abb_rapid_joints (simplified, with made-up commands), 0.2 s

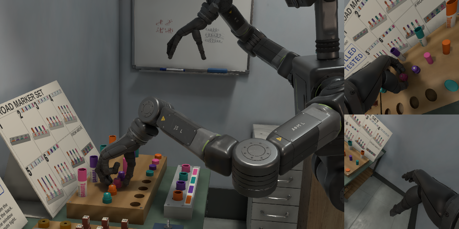R joints 124 61 -75 111 -93 97 -131, 459 -269 293, 0 0 -100, 100 0 0, 96, tips 15 -12 123, 21 106 124, 4 106 125, -13 107 122, -28 104 102. L joints 73 44 -60 94 48 -74 41, 611 224 17, 0 0 -100, -100 6 0, 30, tips 15 -24 125, 23 -69 125, 6 -69 125, -10 -41 66, -21 -39 60. Torso joints 199. Base. Camera 393 1323 481, 7 -97 -24, -100 -8 3
T_ROB_R: MoveAbsJ [124.2,60.6,-74.8,111.0,-92.9,97.3,-130.5], v10, fine, tool0;
T_ROB_R: g_MoveTo 96.0;
T_ROB_R: Set_thumb [15.0,-12.0,123.1];
T_ROB_R: Set_index [21.1,105.6,124.2];
T_ROB_R: Set_middle [4.0,106.3,125.3];
T_ROB_R: Set_ring [-12.5,106.7,121.6];
T_ROB_R: Set_little [-28.1,104.4,102.2];
T_ROB_L: MoveAbsJ [72.6,43.7,-59.7,94.4,48.3,-74.3,41.3], v10, fine, tool0;
T_ROB_L: g_MoveTo 30.1;
T_ROB_L: Set_thumb [15.1,-23.9,124.6];
T_ROB_L: Set_index [23.5,-69.0,125.4];
T_ROB_L: Set_middle [6.2,-69.2,125.4];
T_ROB_L: Set_ring [-9.6,-40.7,65.9];
T_ROB_L: Set_little [-21.2,-39.0,59.8];
Set_torso [198.5];
Set_base [0.0,0.0,0.0];

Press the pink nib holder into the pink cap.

T_ROB_L: MoveAbsJ [72.1,43.7,-59.8,94.5,48.0,-73.9,41.4], v20, fine, tool0;
T_ROB_L: Set_thumb [15.3,-24.2,124.6];
T_ROB_L: Set_ring [-9.7,-40.8,66.0];
T_ROB_L: Set_little [-21.4,-39.4,59.5];
Set_base [-0.1,0.0,0.0];
